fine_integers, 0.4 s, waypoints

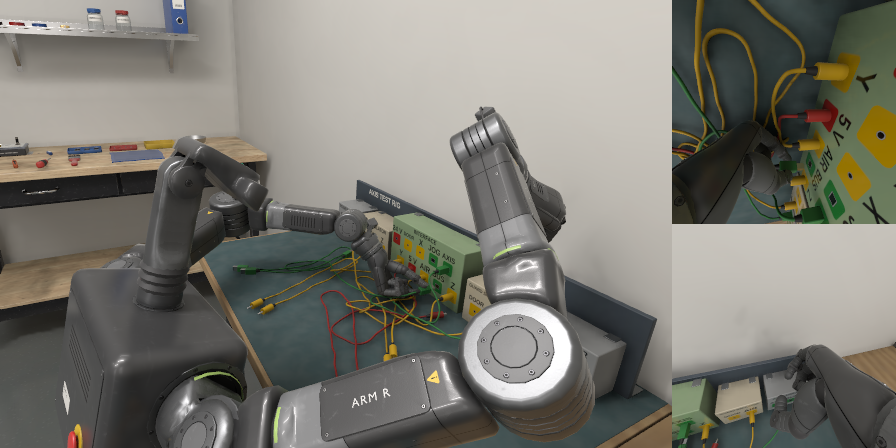R 620 -236 272, 37 37 -85, 72 -70 0, 14, tips 17 26 106, 17 67 108, 6 44 74, -10 41 66, -22 39 60. L 674 7 38, 52 -84 -16, 12 -11 99, 1, tips 10 -36 125, 18 -59 127, 6 -45 62, -10 -43 55, -22 -42 51. Base. Camera -40 -573 531, 58 74 -35, 79 -61 2
61956,-23643,27250,-26165,-11043,-7370,1418,1671,2642,10645,1746,6734,10759,630,4386,7380,-955,4062,6630,-2163,3898,5997,67426,698,3796,16663,5163,3698,125,979,-3558,12477,1813,-5869,12688,637,-4497,6247,-1006,-4333,5544,-2189,-4185,5097,0,0,0

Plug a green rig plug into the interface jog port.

61946,-23645,27252,-26165,-11043,-7368,1371,1667,2637,10645,1707,6727,10757,630,4365,7342,-961,4060,6555,-2147,3898,5952,68563,1011,3864,16996,5729,2953,0,1614,-4999,12094,1892,-4339,12158,635,-4502,6245,-998,-4292,5542,-2131,-4118,5116,13,-3,-1
